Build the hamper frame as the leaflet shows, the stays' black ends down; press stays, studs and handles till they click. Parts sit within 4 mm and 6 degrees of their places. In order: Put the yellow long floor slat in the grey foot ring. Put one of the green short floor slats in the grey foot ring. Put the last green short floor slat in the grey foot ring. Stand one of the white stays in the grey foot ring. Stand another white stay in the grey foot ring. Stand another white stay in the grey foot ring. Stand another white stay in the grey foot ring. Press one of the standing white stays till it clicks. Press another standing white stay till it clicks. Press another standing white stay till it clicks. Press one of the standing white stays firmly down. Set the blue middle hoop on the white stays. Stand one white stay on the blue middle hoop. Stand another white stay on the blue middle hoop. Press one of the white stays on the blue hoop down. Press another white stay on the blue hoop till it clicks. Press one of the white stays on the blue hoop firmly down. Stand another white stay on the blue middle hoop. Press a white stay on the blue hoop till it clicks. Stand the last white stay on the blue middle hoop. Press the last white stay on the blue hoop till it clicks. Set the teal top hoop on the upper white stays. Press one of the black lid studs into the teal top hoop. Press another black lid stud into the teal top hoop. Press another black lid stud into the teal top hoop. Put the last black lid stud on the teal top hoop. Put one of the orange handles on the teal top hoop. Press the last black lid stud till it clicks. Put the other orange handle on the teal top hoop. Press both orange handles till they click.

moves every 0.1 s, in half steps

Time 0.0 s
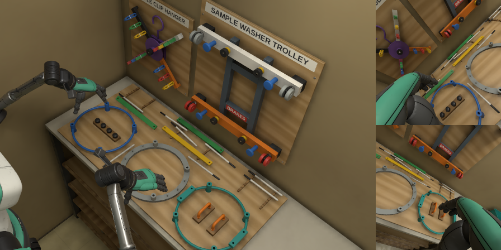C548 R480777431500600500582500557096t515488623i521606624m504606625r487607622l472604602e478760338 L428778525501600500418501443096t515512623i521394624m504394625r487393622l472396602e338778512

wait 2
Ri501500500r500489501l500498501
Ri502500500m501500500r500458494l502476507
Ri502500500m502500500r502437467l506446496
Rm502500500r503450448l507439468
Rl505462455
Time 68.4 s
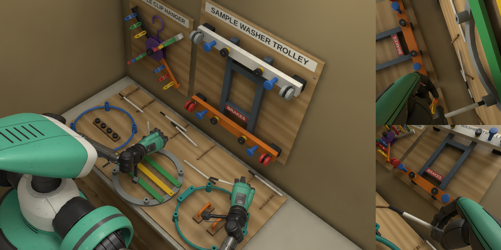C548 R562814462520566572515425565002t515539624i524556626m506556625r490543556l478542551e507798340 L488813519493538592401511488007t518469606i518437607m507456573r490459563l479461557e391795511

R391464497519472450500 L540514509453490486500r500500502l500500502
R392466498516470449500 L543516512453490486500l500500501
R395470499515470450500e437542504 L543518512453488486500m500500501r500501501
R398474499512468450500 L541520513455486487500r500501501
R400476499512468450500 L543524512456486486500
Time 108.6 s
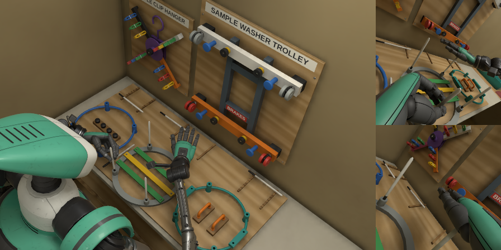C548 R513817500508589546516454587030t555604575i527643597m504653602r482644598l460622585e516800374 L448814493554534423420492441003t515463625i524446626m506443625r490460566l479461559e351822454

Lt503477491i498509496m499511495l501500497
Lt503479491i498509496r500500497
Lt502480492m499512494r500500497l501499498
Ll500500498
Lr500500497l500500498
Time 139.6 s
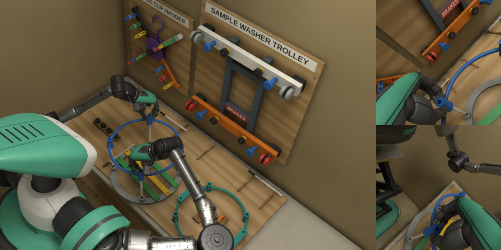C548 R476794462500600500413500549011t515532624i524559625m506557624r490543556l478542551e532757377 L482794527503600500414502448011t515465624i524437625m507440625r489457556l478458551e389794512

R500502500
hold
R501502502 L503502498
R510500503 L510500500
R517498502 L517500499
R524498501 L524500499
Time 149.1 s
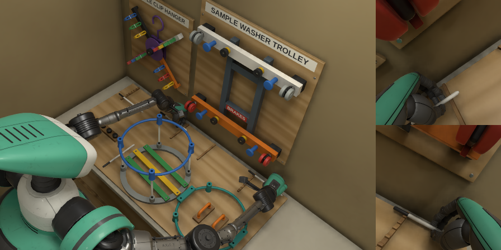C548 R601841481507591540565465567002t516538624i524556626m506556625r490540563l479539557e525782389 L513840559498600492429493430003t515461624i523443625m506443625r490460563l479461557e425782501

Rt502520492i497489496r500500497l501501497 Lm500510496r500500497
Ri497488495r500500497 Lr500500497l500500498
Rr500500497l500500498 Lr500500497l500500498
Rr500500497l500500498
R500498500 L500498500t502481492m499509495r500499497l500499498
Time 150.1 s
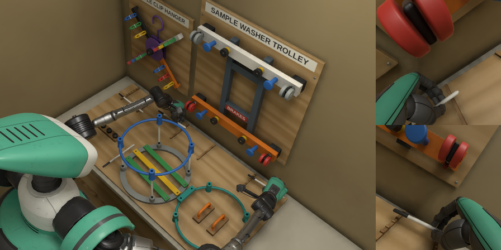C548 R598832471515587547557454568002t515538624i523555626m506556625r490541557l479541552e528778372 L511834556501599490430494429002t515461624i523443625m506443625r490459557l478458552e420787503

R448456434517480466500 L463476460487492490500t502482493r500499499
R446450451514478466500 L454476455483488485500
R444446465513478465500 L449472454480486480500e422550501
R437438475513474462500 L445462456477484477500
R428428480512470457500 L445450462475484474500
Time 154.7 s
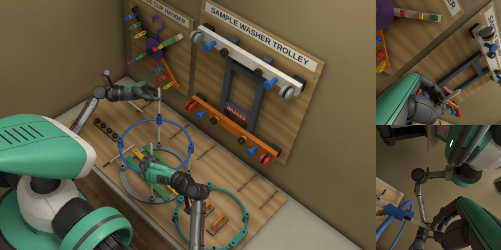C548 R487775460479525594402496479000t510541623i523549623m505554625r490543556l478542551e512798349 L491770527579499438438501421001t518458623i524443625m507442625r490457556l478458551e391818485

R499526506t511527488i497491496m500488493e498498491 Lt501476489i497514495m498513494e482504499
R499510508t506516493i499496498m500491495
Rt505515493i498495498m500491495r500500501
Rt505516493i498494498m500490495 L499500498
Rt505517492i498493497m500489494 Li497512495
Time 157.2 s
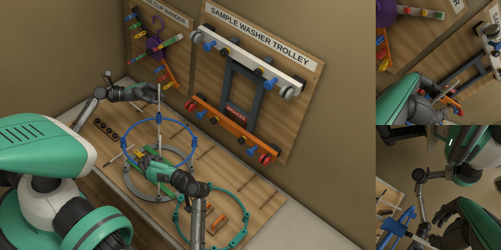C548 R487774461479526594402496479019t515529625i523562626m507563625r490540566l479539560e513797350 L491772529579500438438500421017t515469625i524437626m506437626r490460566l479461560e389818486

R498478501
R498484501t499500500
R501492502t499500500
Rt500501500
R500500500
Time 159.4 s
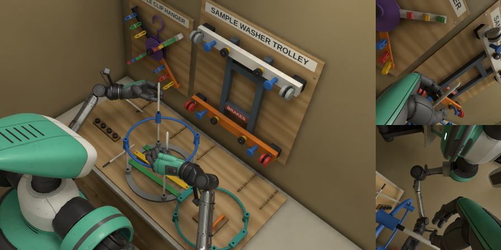C548 R493768464479526594402496479016t515531625i523562626m507563625r490540566l479539560e517795356 L490771531579500438438500421017t515469625i524437625m506437625r490460566l479461560e389817488

hold
Li500502500
Rt500505500i500494500m500495500 Lt500494499i500499500m500499500
Rt500506500 Li500499500
Rt500506500i500493500m500494500 Lt500495500
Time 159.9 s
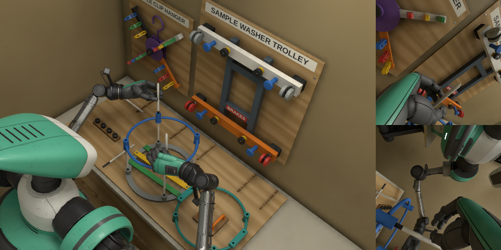C548 R493768464479526594402496479007t515536625i523557626m507558626r490540566l479539560e517795356 L490771531579500438438500421013t515464624i524436625m506436625r490460566l479461560e389817487

Rt500505500i500493500m500494500 Lt500497500
Rt500505500i500494500m500494500 Lt500497500
Rt500505500m500495500 Lt499496500
Rt500503499i500496499m499497499
Rt500509497i499495498m499495498r500500499l500500498 Lt500497499i499502500m500502500
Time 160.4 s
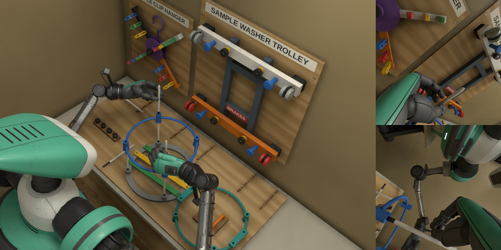C548 R493768464479526594402496479000t515541625i524551626m506551625r490540566l479539560e517795356 L490771531579500438438500421010t515461625i524436625m506436625r490460566l479461560e389817487

Rt501514495i498493497m499493497r500500497l501500497 Lt501490496i499505499m500505498r500499498l500499498
Rt501511497i498495498m500495498 Lt502483493i499508498m500508497r500500497l501500497
Rt500503499i499498499m500499499r500500497l501501497 Lt502482492i499508497m499508497r500500497l501500497
Rt500502499i500498499r500500497 Li499509497m499508497r500500497l501499497
Ri500498499m500499499r500501498l500501498 Lr500500497l501500497
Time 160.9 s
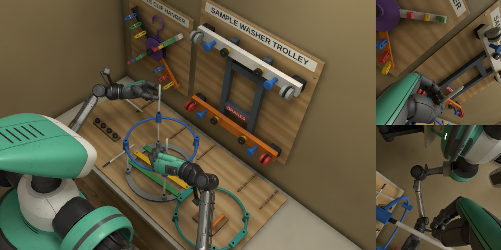C548 R493768464479526594402496479000t515542624i524551625m506551625r490540561l479540555e517795356 L490771531579500438438500421002t516457623i523439625m506440624r490460562l479460556e389817487

Rt500504499m500498499 Lr500500497l500500498
Lr500500497l500500498
Ll500500498
Lr500499497l500499498
Ri499497499
hold
Lr499499499l500499499
hold
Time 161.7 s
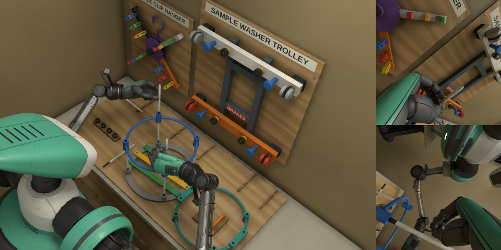C548 R493768464479526594402496479000t515542624i524551625m506551625r490541561l479540555e517795356 L490771531579500438438500421002t515457623i524440625m506440624r490458556l478459551e389817487

hold
Lr500498499
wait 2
L503502495505500503500t502481491i498511496m500508496
L505506491511500504500t502479490i498512496m500510496
L504514492t502478490
L503522495
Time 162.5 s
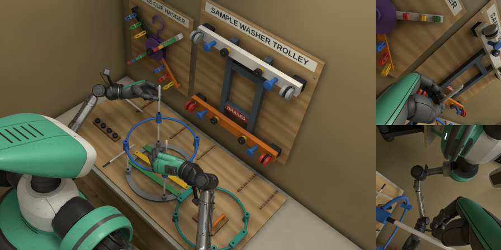C548 R493768464479526594402496479000t515542624i524551625m506551625r490541561l479540555e517795356 L490772531579504439439503421002t517456623i524439625m507440624r490457556l478459551e388817488

L505528496i498513495
L508534497
L509530498t497480490m499511495
Lt498479489i497512496
hold
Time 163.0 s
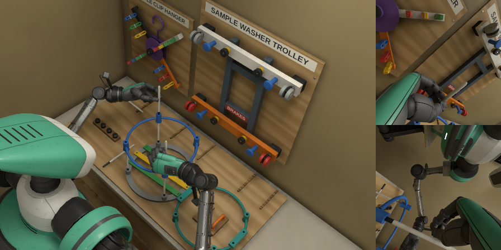C548 R492768464479526594402496479000t515542624i524551625m506551625r490541561l479540555e517795356 L490774530579504439439504421001t521455623i524439625m507440624r490457556l478459551e388818486

hold
L508502497
L508486497
L508486497
hold
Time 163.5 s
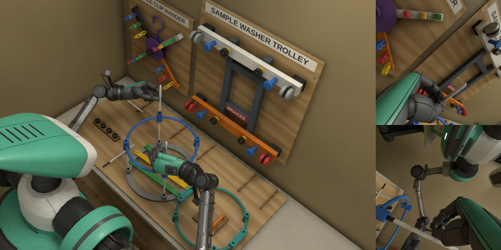C548 R493768464479526594402496479000t515542624i524551625m506551625r490541561l479540555e517796356 L491772530579505438438503421001t520455622i523439625m506440624r490457556l478459551e389817488

hold
hold
hold
L502504499
L502506499
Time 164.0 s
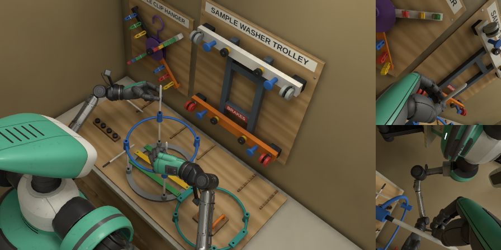C548 R493768464479526594402496479000t515542624i524551625m506551625r490541561l479540555e517795356 L491772530579505438438503421001t520455622i523439625m506440624r490457556l478459551e389817488

R500500500 L500506500
hold
hold
hold
R500496484 Lt500489495i500506498m500505498
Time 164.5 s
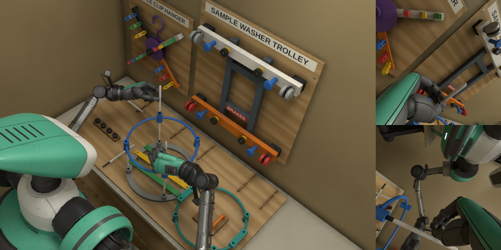C548 R493768464479526594402496479000t515542624i524551625m506551625r490541561l479540555e517795356 L490773530579505438438503421001t520455622i523439625m506440624r490457556l478459551e388817487

R502490468 Lt500499500i500501500m500501500
R502486460497502502500e498484461 Lt500501500i500499500m500499500
R502480463492504503500 L499498498t499501500i499498500m500498500
R502464470480512510500 L489498506t499501500i500498500m500498500
R503450478468522520500 L481498515501500502500t499502500i500498500m500498500
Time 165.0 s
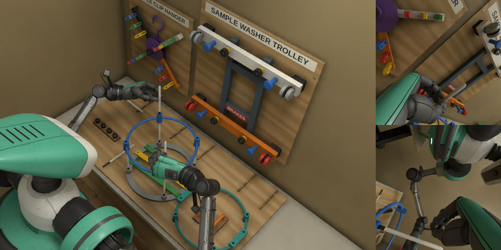C548 R494761454484535592402489487000t515542624i524551625m506551625r490541561l479540555e517790347 L489773531578505438438503422006t520458623i523437625m507437625r490457556l478459551e388817488

R500444487461528525500 L472500519504502502500
R499446496461530528500e525426483 L465502520507506499500t498507501r500502504l500500503
R499452506461532528500 L463512514517516502500t497508501i501501500m500501500r500501503l500501503
R500456513461534528500 L459520507528526503500t497508501i501502500r500502507l501502506
R499462521463536531500 L459526499532532502500t497505501r500501504
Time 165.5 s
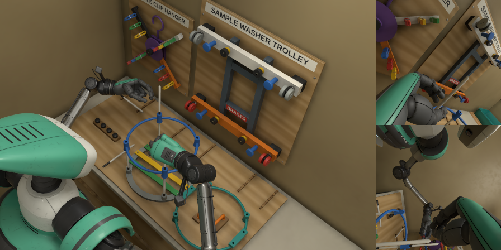C548 R494749455496564576409465524000t515542624i524551625m506551625r490541561l479540555e524772345 L479777534569517429427513432015t517467624i524437625m507437625r490459561l479460556e384815492

R498468527466536532500 L458530495535534503500r500500504l500500503
R498474532469536532500 L458532492535534503500m500500501r500500502l500500502
R496478537470538533500 L460534488535534503500r500500502l500500502
R498486540472538535500 L463536486537534502500
R499492541476538537500 L465534484537534502500r500500502
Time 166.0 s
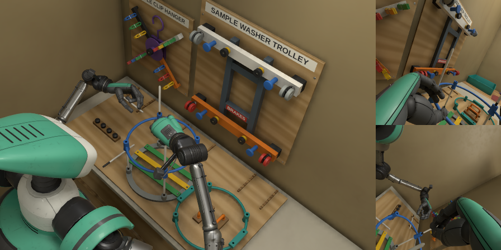C548 R493745463495582558434454560000t515542624i524551625m506551625r490541561l479540555e529764356 L469787531547541422412527462017t515469625i524437625m507437626r490459565l478461559e381810499

R501496540478538537500 L470532481535532503500r500501501
R503498536481536538500 L472526481534530504500r500501501
R503500526483528531500 L480516485527524502500
R501500517488518520500 L489510489518516501500
R502500509495510509500 L495504494510508500500
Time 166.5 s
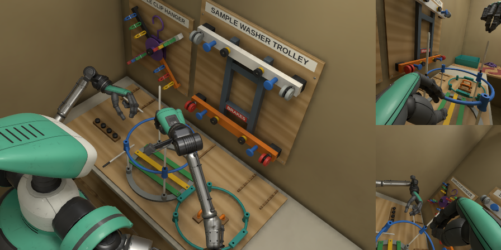C548 R493744471484588545469452582000t515542624i524551625m506551625r490541561l479540555e531761363 L461794527527564427405532493017t515469625i524437625m507437626r490460566l478461559e379807502

hold
R499500498
R499500498500500500500
Rt501503498
Lt500501500i500499501
Lt499508501i499490502m499506495
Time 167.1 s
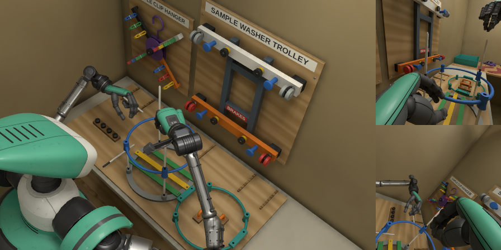C548 R493744471484588545470452583000t515542624i524551625m506551625r490541561l479540555e531761364 L461794527526564428406532494017t515469625i524437626m507437626r490460566l478461559e379806502

Rt500504499 Lt499522502i497475502m498518479
Lt500535500i494465499m499517464
Lt501534497i495468496m499511460
Lt501522496
Li496493497m501501489
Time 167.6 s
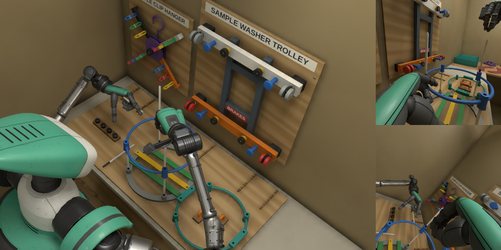C548 R493744471484588545470452583000t515542624i524550625m506550625r490541561l479540555e531761364 L461794527526564428406532494067t515508624i518396624m505457580r490460566l478461559e379807502

Lt500504499i497498499m501500495
Lm501499496
hold
Rt506506499i500503501m500500501 Lm500500499
Rt526515494i505530504m501518506r500498506l500500501
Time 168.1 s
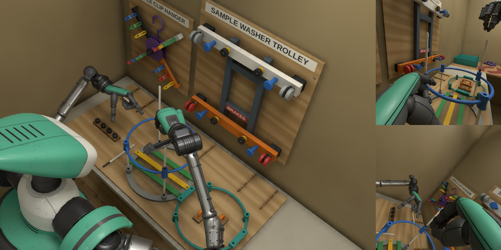C548 R493744471484588545470452583000t518544624i524554626m506552626r490541561l479540555e531761364 L461794527526564428406532494072t515512623i515394623m506456574r490460566l478461559e379807502

Rt542528483i506562495m503553506r498505536l500498518
Rt541539469i507578475m499580490r494545558l494517543
Rt520543460i502561468m497576476r492599533l482560542
Rt502533467i496532476r494593503l478579513
Rt495519481l486560490
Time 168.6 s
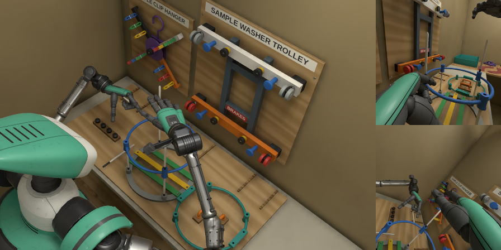C548 R493744471484588545470452583031t563598579i529641599m505647610r483633608l459605599e531761364 L461794527526564428406532494072t515512623i515394623m506457574r490460566l478461559e379807502

Rt492509493i497503496m499506494l498525486
Rt493504499m499504495r500508492l502508493
R500498500t495503499m499504495l501506494 Lt500497501i500509502
R500490500m500503496l500504496 Lt500492501i500515502
R499482498t499501500e501488504 Lt500489501i500517496
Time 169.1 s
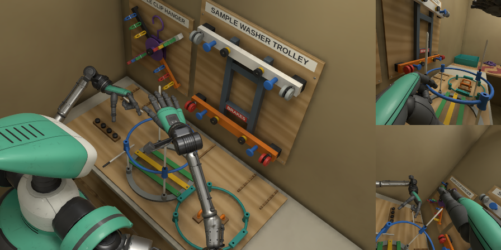C548 R494743471484588545470452583029t556604575i527643597m504653603r483644598l460622585e531761364 L461794527526564428406532494060t515507624i515406625m506457574r490460566l478461559e379807502

R499478498t499500500e502488506 Lt500489500i500513491
R500476500t498501500e502488509 Lt500490497i500511484
R500476500t496502500 Lt500489491i501511487
R500478500t495502500 Lt500487483i501510492
R497498500t498501500 L500500500t501490486i502510498
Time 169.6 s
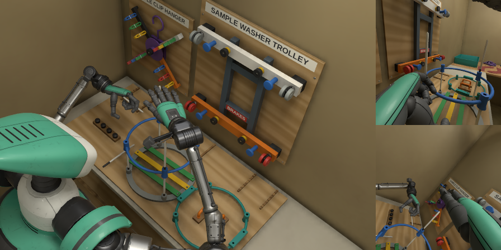C548 R493738471484588545470452583028t552605575i527643597m504653602r483645598l460622585e532758366 L461794527526564428406532494030t516487612i516426608m506457574r490460566l478461559e379806502

R500518500t502500500 Lt501489491i502511500
R500540500t501500500 L500498500t501490497i501505500
R500554500t502499500 Lt501490499i500505500
R500560500 L498498501t501491500i500503500
R498560501500498500500 L500502503503502500500
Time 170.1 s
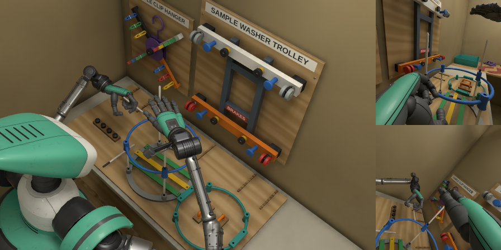C548 R493750471484588545470452582029t555604575i527643597m504653602r483645598l460622585e531762361 L461794527526564428406532494011t517472607i518436608m506457574r490460566l478461559e379806502

R498554501 L508518514512506503500t499503499i500502499
R500546500 L518542526528508506500t500498498i501507497m500500498r500500498l501500499
R500536500 L520572522540512509500t500499500i500501500m500499500r499500500l501500500
R500526500 L516596510550518512500i500499501r500500501
R499522498 L504608492551526513500t500499499i500499500m500500501r500500501
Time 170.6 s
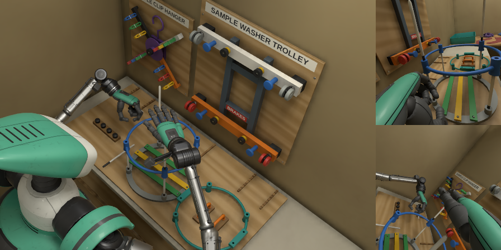C548 R493761471484588545470452582029t555604575i527643597m504653602r483645598l460622585e529766357 L465812532512586451404523516009t517470607i518438608m506456574r490460566l479461559e382803505

R499522498 L493608475545534513500t500499500i500499500
R499522498 L483596462540542509500
R500520500 L477578457536546507500
R500520500 L473558455531550507500
R500522500 L471542459524550504500
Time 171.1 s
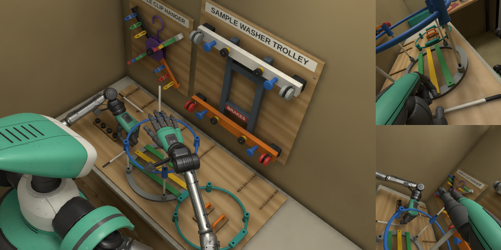C548 R493767471484588545470452582029t555604575i527643597m504653602r483645598l460622585e528768355 L458835523491598483419503559007t517469606i518437607m506457574r490460566l479461559e378806503

R500520500e498498491 L478534472516536500500
R500516500 L484534482507520499500
R499510498 L491522492503510500500
hold
R500500500
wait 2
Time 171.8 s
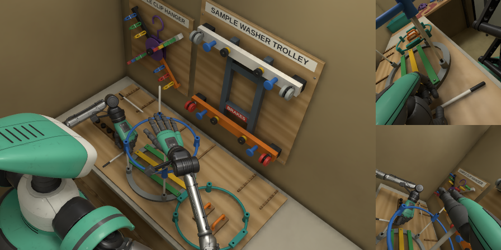C548 R493770471484588545470452582029t555604575i527643597m504653602r483645598l460622585e528768353 L455841520489599490429499570007t517469606i518437607m506457574r490460566l479461559e375807502

hold
hold
L500498500
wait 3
R500512500499502498500
R498522501
R498524501
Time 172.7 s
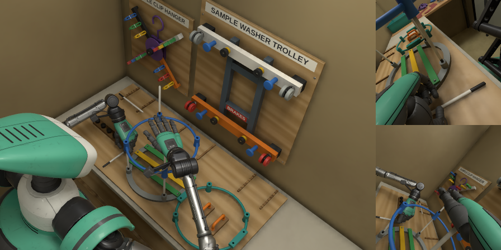C548 R493773471485588545470453583029t555604575i527643597m504653602r483645598l460622585e528768353 L455841520489599490429499570007t517469606i518437607m506457574r490460566l479461559e375807502

R500522500
R502520499
R502526499
R500534500
R501542502
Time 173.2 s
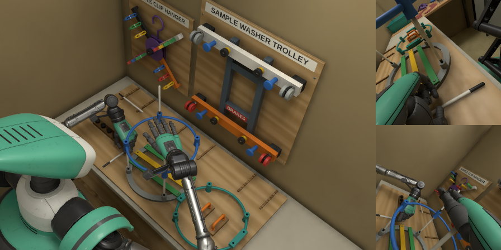C548 R493774471486588545469453583029t555604575i527643597m504653602r483645598l460622585e527769352 L455840520489599490429499570007t517469606i518437607m506457574r490460566l479461559e375807502

hold
R505502503500500500500
hold
hold
L500498500
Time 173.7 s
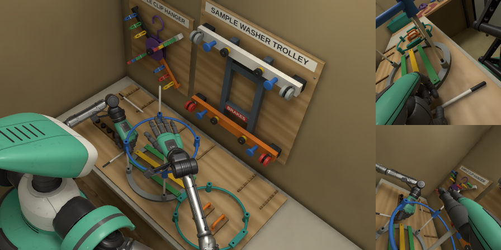C548 R494774471487589544469454583029t555604575i527643597m504653602r483645598l460622585e528769353 L455841520489599490429499570007t517469606i518437607m506457574r490460566l479461559e375807502

hold
R499504498
R501502502
R501500502
R500492500 L500506500
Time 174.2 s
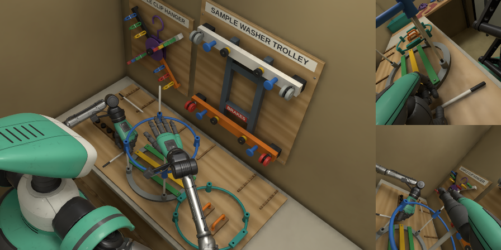C548 R493774471487588545469454583029t555604575i527643597m504653602r483645598l460622585e528769353 L455841520489599490429499570007t517469606i518437607m506457574r490460566l479461559e375807502

R499470498 L498518501498500501500
R500450500 L497528502
R500446500 L496530501
R500456500 L497524500
L499512498
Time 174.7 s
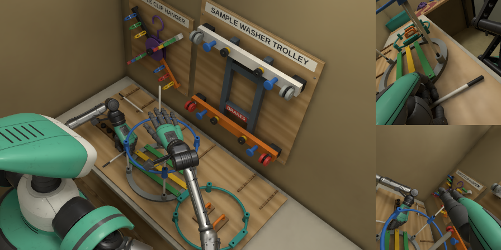C548 R493763471487588545469453583029t555604575i527643597m504653602r483645598l460622585e529766356 L454847520489599489429500570007t518469606i518437607m506457574r490460566l479461559e375808501

R500494500
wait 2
Li499499501
Lt500499501i500501501
Lt500495501i500504501
hold
Li500505500
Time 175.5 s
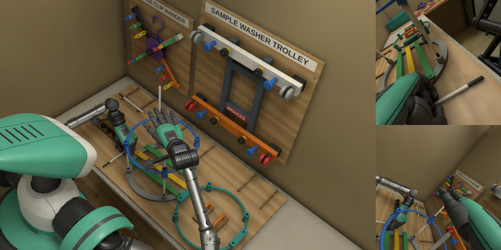C548 R493763471487588545469453583029t555604575i527643597m504653602r483645598l460622585e529766356 L455846520489599489429500570003t518466606i518440608m506457574r490460566l479461559e375808501

Li501505500
Lt500498500i501505500
Lt500498500i501505500
Lt500498500i500505500
Lt500501500i500501500
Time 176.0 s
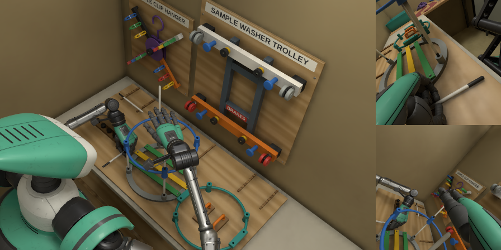C548 R493763471487588545469453583029t555604575i527643597m504653602r483645598l460622585e529766356 L455847520489599489429500570000t518464606i519445608m506457574r490460566l479461559e375808501

Lt500499498i500502498m500500498r500499498l500500498
Lt500498498m500500497r500500497
Lt500496499i500503499m500500497r500500497l500500497
Lm500500497r500500497
Lm500500497r500500497l501499498
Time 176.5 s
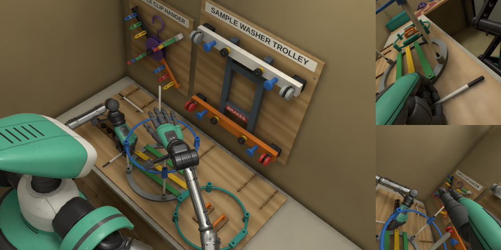C548 R493763471487588545469453583029t555604575i527643597m504653602r483645598l460622585e529766356 L455847520489599489429500570000t518464605i519446607m506457571r490460563l479461556e375808501

Lm500500497r500500497l501499498
hold
L498500501m500500497r500499497l500500498
L498494501
L498488501
